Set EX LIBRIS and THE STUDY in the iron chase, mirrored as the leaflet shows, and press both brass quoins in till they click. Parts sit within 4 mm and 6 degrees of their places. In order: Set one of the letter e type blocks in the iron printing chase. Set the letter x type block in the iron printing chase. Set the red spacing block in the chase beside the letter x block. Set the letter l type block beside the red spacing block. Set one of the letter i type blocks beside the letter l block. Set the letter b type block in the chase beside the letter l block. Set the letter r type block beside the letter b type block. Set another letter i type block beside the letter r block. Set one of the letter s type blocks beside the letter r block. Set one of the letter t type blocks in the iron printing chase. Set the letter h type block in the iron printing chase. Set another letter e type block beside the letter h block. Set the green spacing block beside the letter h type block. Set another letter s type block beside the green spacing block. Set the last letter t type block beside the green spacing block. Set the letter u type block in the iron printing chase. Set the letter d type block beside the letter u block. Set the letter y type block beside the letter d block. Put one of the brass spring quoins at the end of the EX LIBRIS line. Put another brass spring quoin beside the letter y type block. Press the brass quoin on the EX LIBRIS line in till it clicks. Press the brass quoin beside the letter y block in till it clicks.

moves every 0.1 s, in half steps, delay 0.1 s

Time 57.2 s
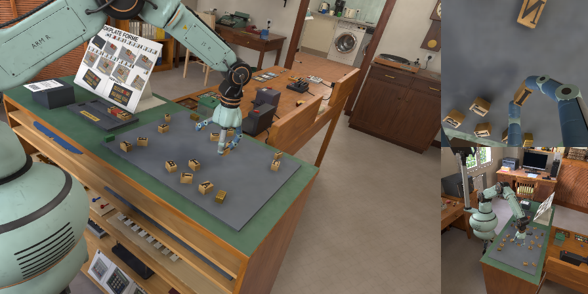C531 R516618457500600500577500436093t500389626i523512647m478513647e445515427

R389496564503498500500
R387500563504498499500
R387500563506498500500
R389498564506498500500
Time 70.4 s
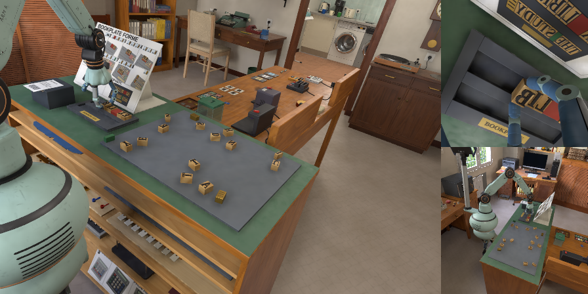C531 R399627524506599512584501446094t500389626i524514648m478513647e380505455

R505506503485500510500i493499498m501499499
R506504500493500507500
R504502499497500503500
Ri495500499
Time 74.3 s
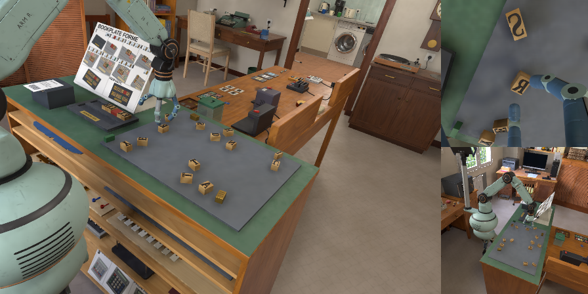C531 R462621496500600500581500442101t500389626i528516646m472516647e414506446

R497526503500502500500
R497536503
R499532501
R499522499
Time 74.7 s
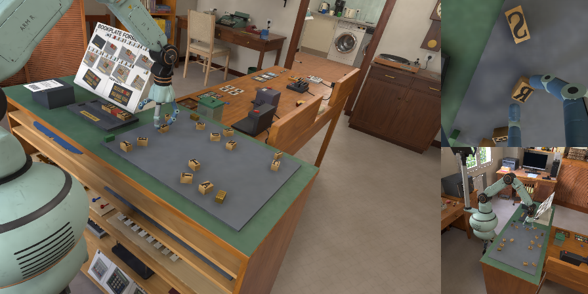C531 R461626497500600500581500441101t500389626i528516646m472516647e415508448

hold
hold
hold
Ri497498501m504498500
hold
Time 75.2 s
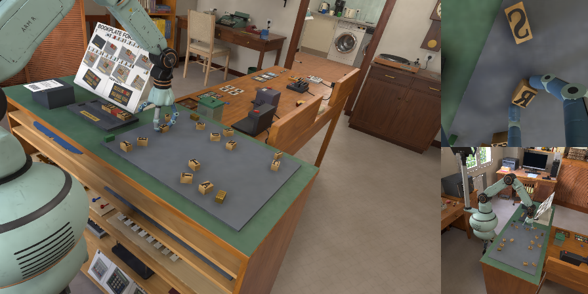C531 R461629496500600500581500441101t500389626i528516646m472516647e416509449

Ri496498500m504498500
Ri495498500m504498500
hold
Ri495498499m504498499
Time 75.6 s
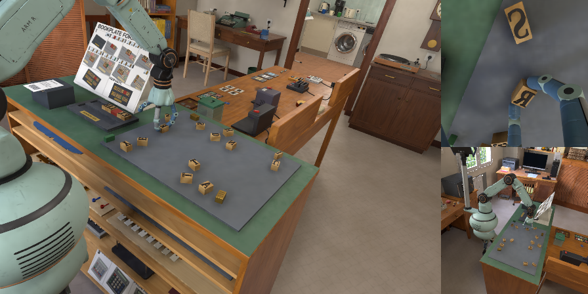C531 R461629496500600500581500441096t500389626i525514647m476514647e416509449

Ri493497498m506497498
Rm507497498
Ri493498498
Rm508499498
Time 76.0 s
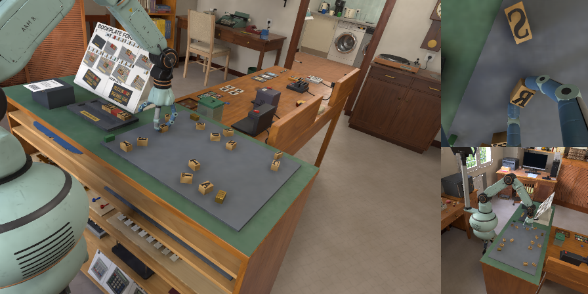C531 R461629496500600500581500441093t500389626i523512647m477512647e416509449

Ri492500498m508501498
hold
R501498501
R501482501
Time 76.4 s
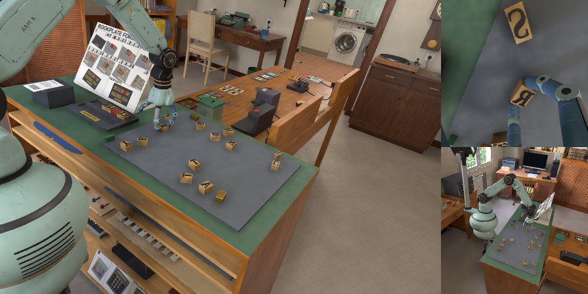C531 R461629496500600500581500441093t500389626i523512647m478512647e416509449

R496464501
R472450511501500499500
R448446525
R418462538503500497500
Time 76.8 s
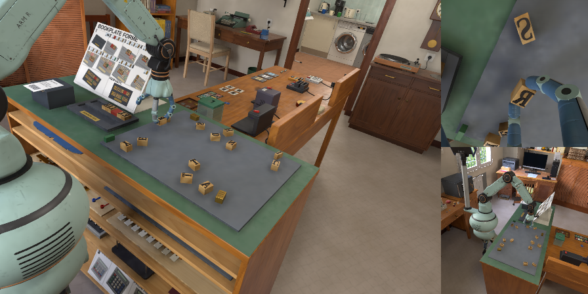C531 R457620498501600501581500441093t500389626i523513647m478513647e412506447

R401482548506498498500
R392494550506498498500
R389498550506500498500
R389500550507500496500
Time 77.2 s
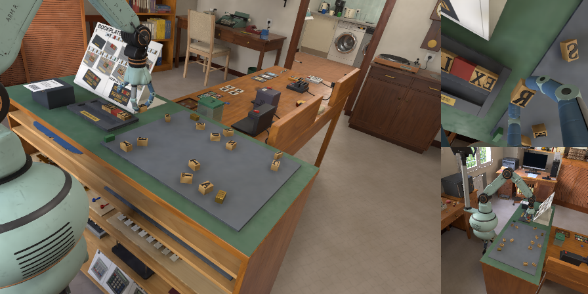C531 R436616509503600504581500442093t500389626i523513647m478513647e400501447

R391500552507498496500
R391500552506498498500
R394502549506500498500
R400508547506500498500
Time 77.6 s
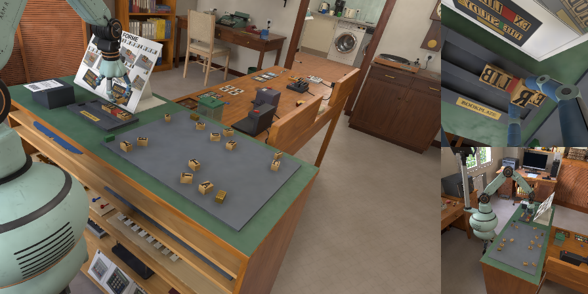C531 R411616520507599509582500442093t500389626i523513647m478513647e387500450

R413514540
R445522525
R474526513
R493518504
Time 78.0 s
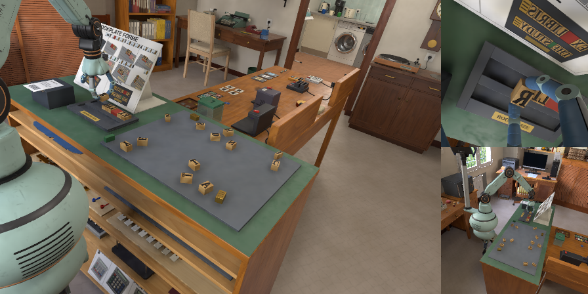C531 R395620527508599510581500442093t500389626i523513647m478513647e378504453

R499504501501498499500
hold
R501500499500500500500
R501502499
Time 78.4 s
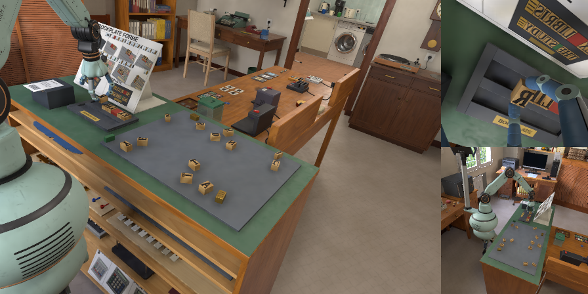C531 R395622528508599511582499443093t500389626i523513647m478513647e378505455

R501512499501502501500
R503522497501504501500
R503524500
R500520500
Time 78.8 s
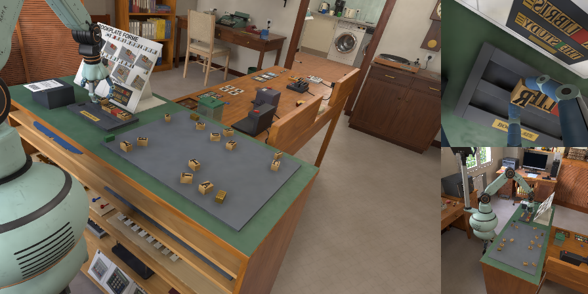C531 R395625527508599511581500441093t500389626i523513647m478513647e378506456

R499512499
R497506497499500501500
R500504500493500507500
R505506503487500512500
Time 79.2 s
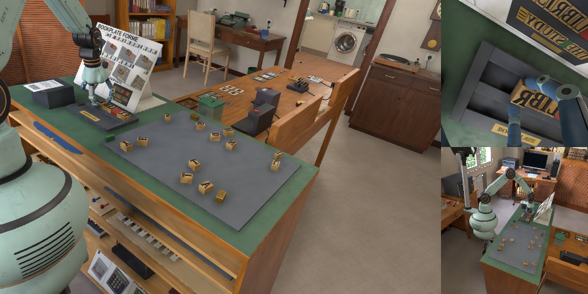C531 R395627527507599510581501441093t500389626i524513648m478513647e378507457

R507506502485500510500
R506504500491500505500
R503502500497500503500
hold
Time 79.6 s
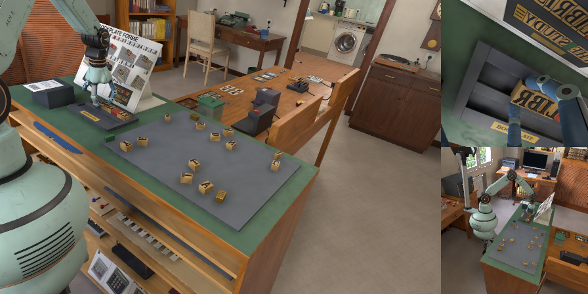C531 R396628527501600502581501441093t500389626i523513648m478513647e381511460

hold
Ri504502500m496502500
Rm497502499
hold
Ri502502500m496503500
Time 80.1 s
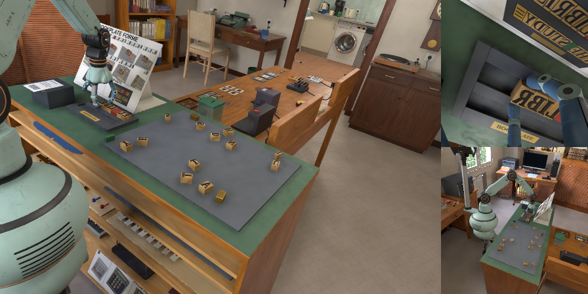C531 R396628527500600502581501441097t500389626i526514648m475514647e382511460

Rm497502500
Ri500501499
hold
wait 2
R500482500i501500500
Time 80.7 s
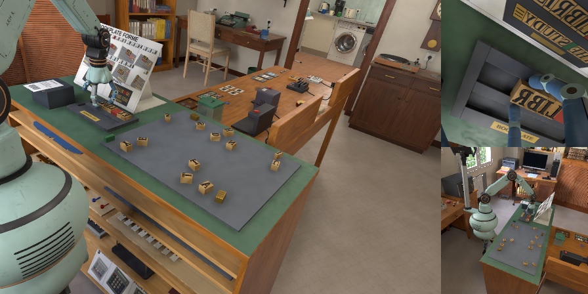C531 R396628527500600502581501441101t500389626i527516647m472516646e382511460

R506462498
R528444486500502500500
R554440473
R582450462500504500500
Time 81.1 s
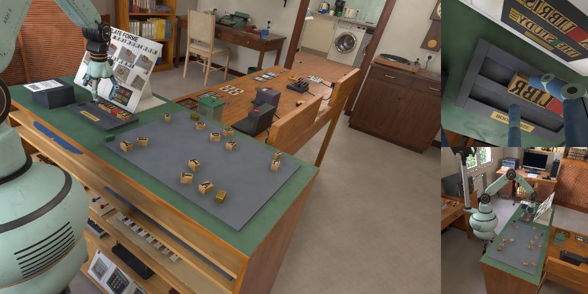C531 R399621526500600502580501441101t500389626i528516647m472516646e382507457

R600464453499506499500
R608474450499508499500
R609480448500508497500
R613482453500510497500
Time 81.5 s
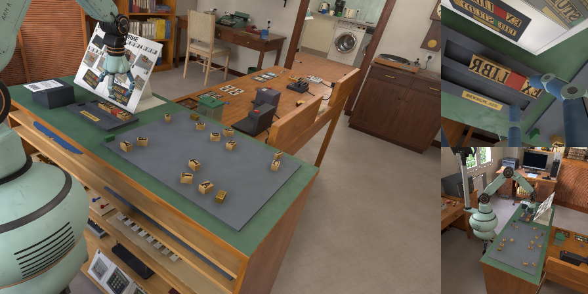C531 R419612516500600502578501437101t500389626i528516647m472516646e391501449

R614486463500510497500
R617494484500508497500
R620502508500508497500
R617512532500510497500
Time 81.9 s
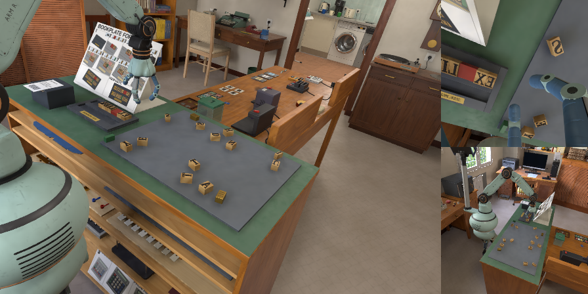C531 R445609509502600503574501432101t500389626i528516647m472516646e402501446

R611516549500510497500
R606518559501508499500
R603520561503508497500
R601522560503506497500
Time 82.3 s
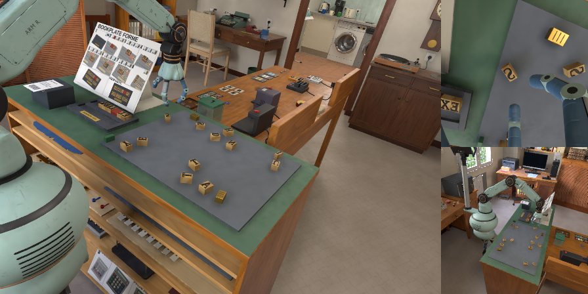C531 R469612518502600502569500427101t500389626i528516647m472516646e418516454

R592520555501504499500
R568514541501504499500
R544510528
R519504515
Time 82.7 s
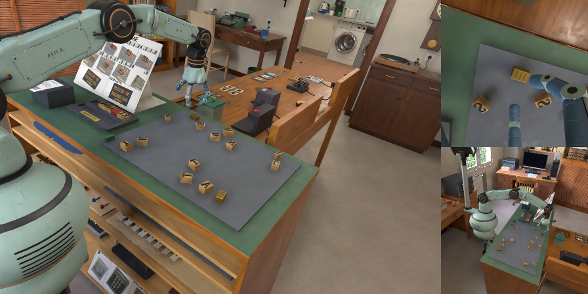C531 R489616529503600503566500425101t500389626i528516647m472516646e433542460

R505502506
hold
hold
hold
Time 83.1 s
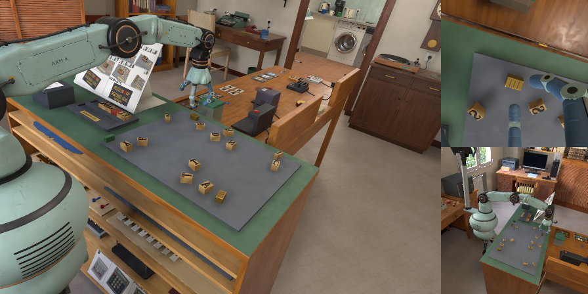C531 R492616531503600503565500424101t500389626i528516647m472516646e435548461

hold
R499500501
hold
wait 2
B497500500
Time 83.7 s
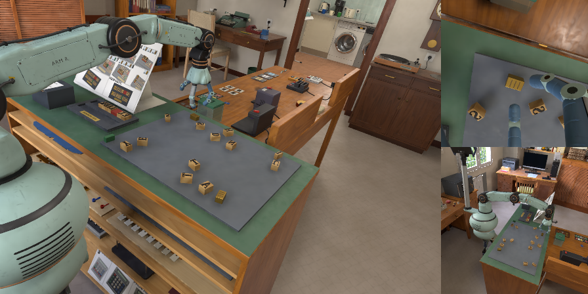C531 R491616531503600503565500424101t500389626i528516647m472516646e435548461

B490500500
B481500500
B470501500
B461501500
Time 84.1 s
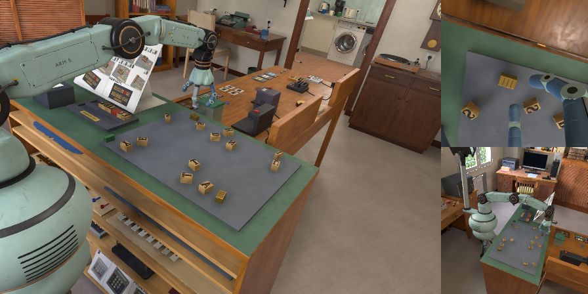C531 R496616528504600503565500424101t500389626i528516647m472516646e438548459

B453501500
B446501500
B441501500
B437500500
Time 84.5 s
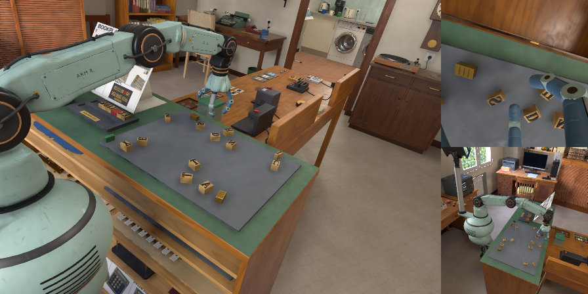C531 R514616515504600503565500424101t500389626i528516647m472516646e455548447

B435500500
B434501500
B435501500
B436501500
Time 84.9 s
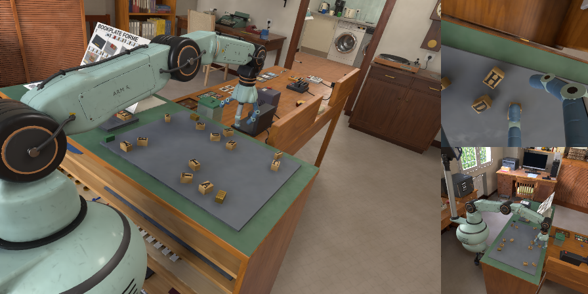C531 R538616498503600503565500424101t500389626i528516647m472516646e478548430

B440501500
B446501501
B453501501
B460500500
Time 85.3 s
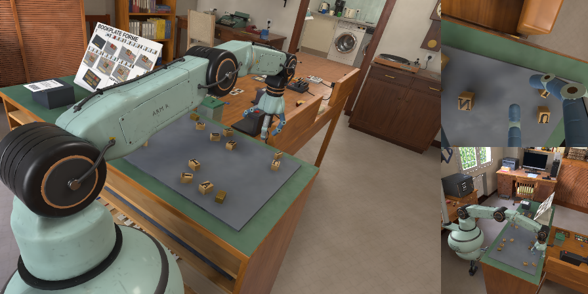C531 R559616483503600504566501424101t500389626i528516647m472516646e500548415

B468500500
B478500500
B488500500
hold
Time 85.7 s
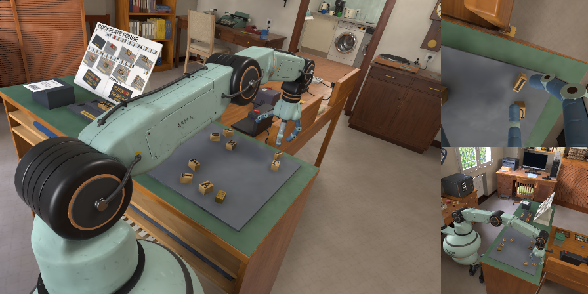C531 R569616476503600504566501424101t500389626i528516647m472516646e512548407

hold
R499500501
hold
hold
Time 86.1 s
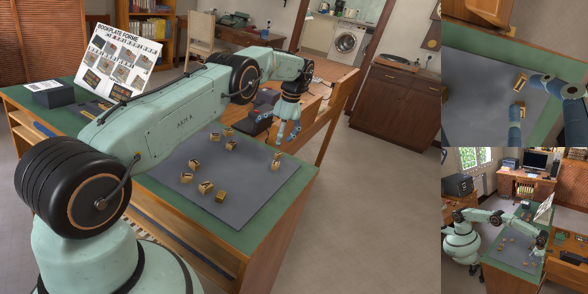C531 R569616476503600503566500425101t500389626i528516647m472516646e512548406

R499516499499500501500
R496532496496500504500
R496546496496500504500
R498550494496500504500
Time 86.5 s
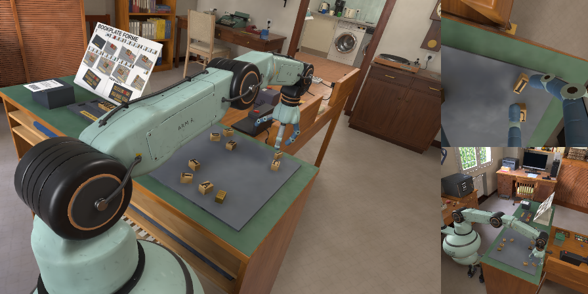C531 R568621475502600501566500424101t500389626i528516647m472516646e513551407

R497540497
R500526500
R500512500
hold
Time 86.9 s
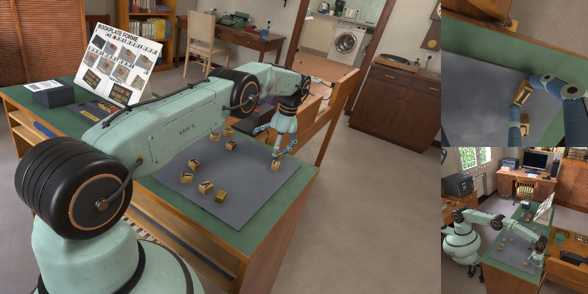C531 R568628475500600500566500424101t500389626i528516647m472516646e514557407

hold
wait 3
R499500501
hold
hold
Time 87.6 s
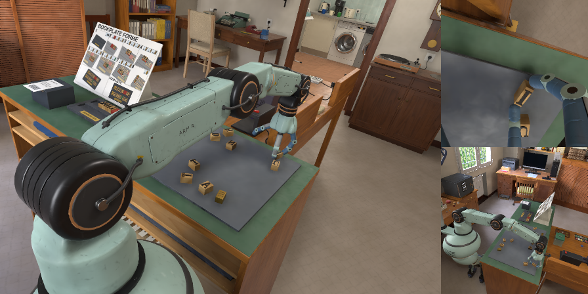C531 R568629475500600500566500424101t500389626i528516647m472516646e514557407

hold
Ri496498500m503498501
hold
Ri496498500m503498500
Ri496498500m505497500
hold
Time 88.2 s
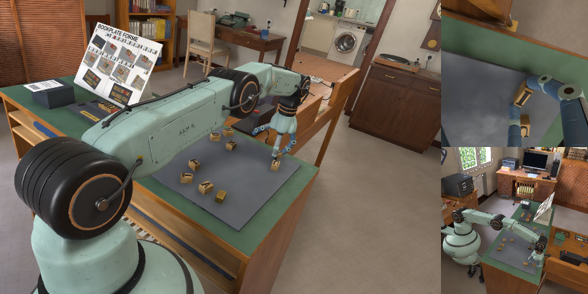C531 R568629475500600500566500424096t500389626i524514647m475514647e514557407

Ri496498500m505498499
Ri495498499m507497498
Ri494499499m507498498
Ri493499498m508498498
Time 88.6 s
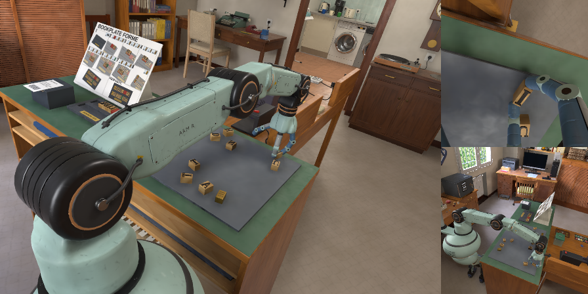C531 R568629475500600500566500424093t500389626i523512647m477512647e514557407

Ri492500498m508500498
hold
hold
R500480500
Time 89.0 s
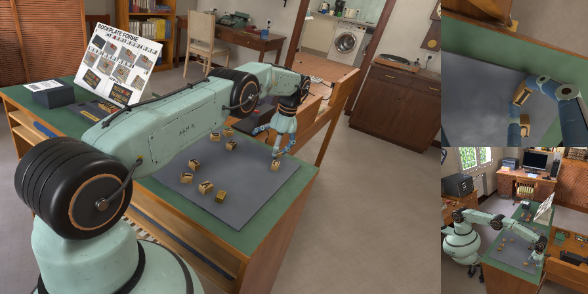C531 R568629475500600500566500424093t500389626i523513647m477512647e514557407

R493458501
R458446508500498500500
R421446514501496499500
R391462519501496499500
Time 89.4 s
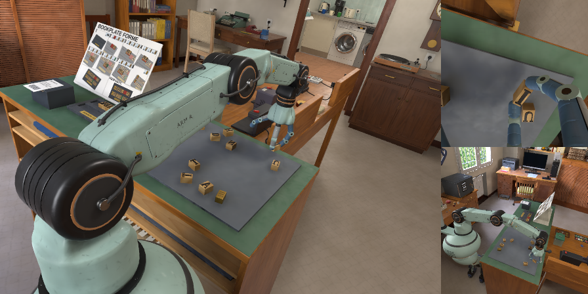C531 R562620476500600500566500425093t500389626i523513647m477512647e511549407

R374484521501494499500
R370496522503492497500
R371498521504492499500
R370500522503492500500
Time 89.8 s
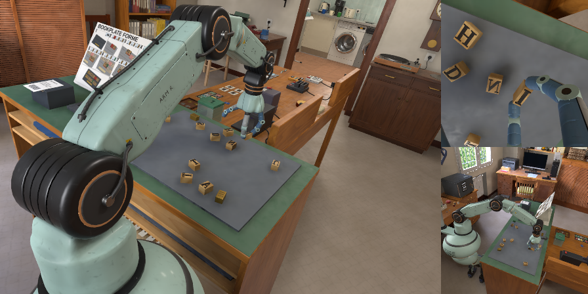C531 R535616481503600503570500429093t500389626i523513647m477512647e493527408

R368500524503492497500
R368500524503490497500
R368498524503490497500
R370500522504492499500
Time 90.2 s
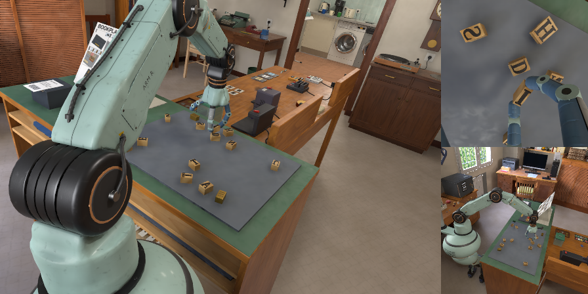C531 R505616486505600505575500434093t500389626i523513647m477512647e477519409

R370500522504492499500
R371500524503490497500
R371498524503490497500
R370500522503492497500
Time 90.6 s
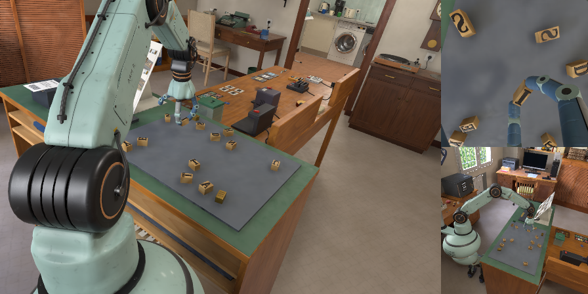C531 R480616491506599508579500438093t500389626i523513647m477512647e461516409

R373500522503492497500
R375500523503494500500
R383500522503494500500
R413500516
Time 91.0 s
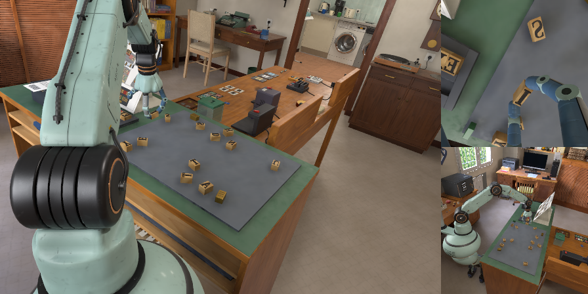C531 R448616496508599511582500443093t500389626i523513647m477512647e448518410

R444500510500498500500
R473500506
hold
R500500500
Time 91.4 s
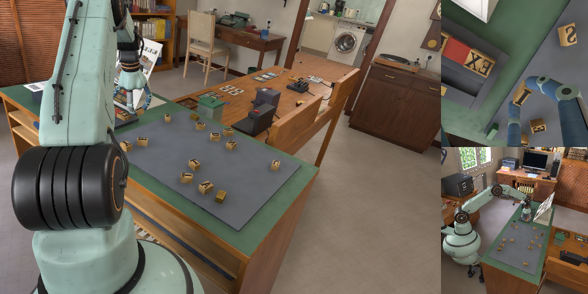C531 R438616498508599511583499444093t500389626i523513647m477512647e442521411

hold
B501500500
B508500500
R500500500 B519501500
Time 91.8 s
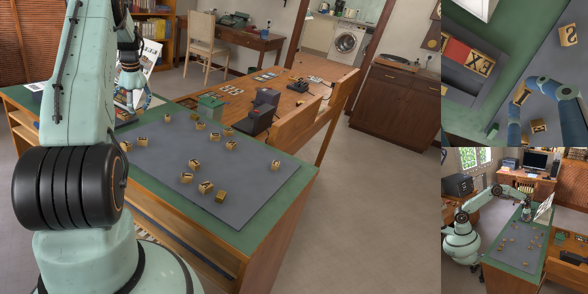C531 R438616498508599511583500444093t500389626i523513647m477512647e441521411

B532501499
B544501499
B554502499
B560502499
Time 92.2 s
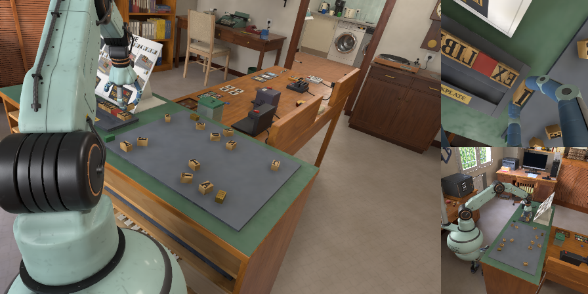C531 R425616507508599512583500444093t500389626i523513647m477512647e431521418

B561502498
B560502498
B556502499
B549502499
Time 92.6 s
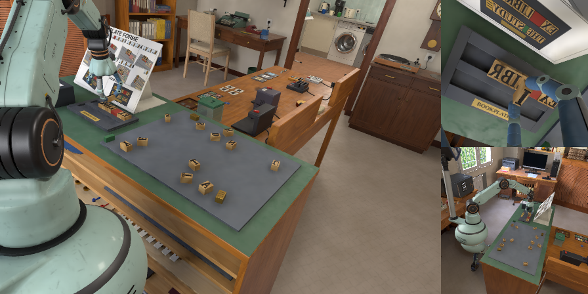C531 R405616520508599511583500444093t500389626i523513647m477512647e409521433

B540502499
B528501499
B514500500
hold
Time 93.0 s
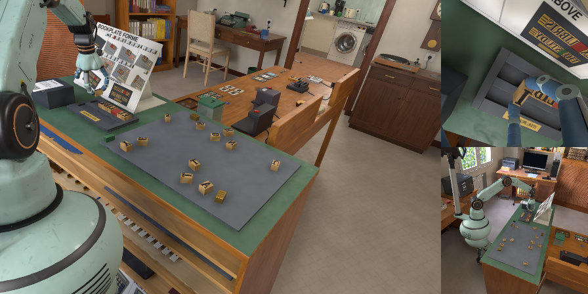C531 R390616530508599511583499444093t500389626i523513647m477512647e394521443

hold
hold
hold
hold
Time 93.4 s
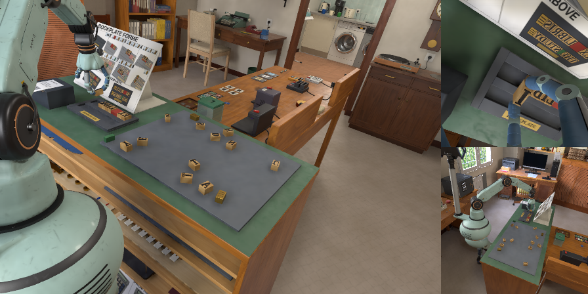C531 R390616530508599511583500444093t500389626i523513647m477512647e393521443

hold
hold
R504512499501500501500
R507522499
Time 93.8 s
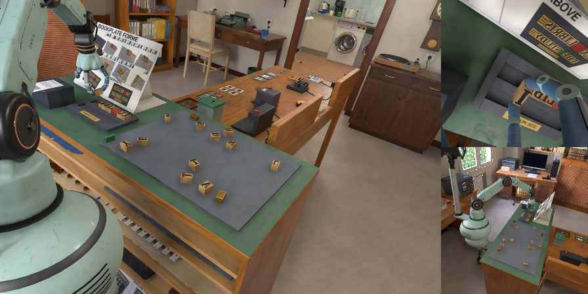C531 R390616530508599512583500444093t500389626i523513647m477512647e393521443

R507524499501500501500
R506520498
R504512499
hold
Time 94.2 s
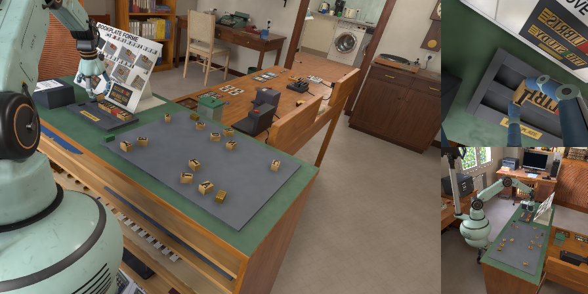C531 R391621530507599512583501444093t500389626i523513647m477512647e394522444

hold
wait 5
R501512499501500501500
R501522499
R500524500
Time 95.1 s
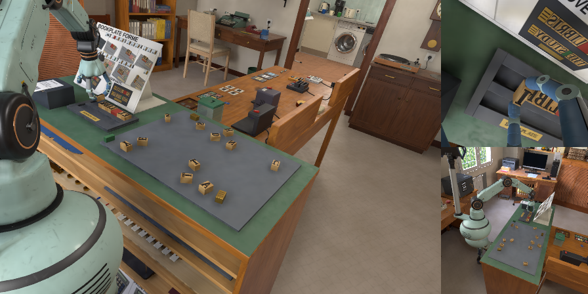C531 R391622530507599513583502444093t500389626i523513647m477512647e394522444

R499522499
R497514497
R497506497
R503504500491500505500
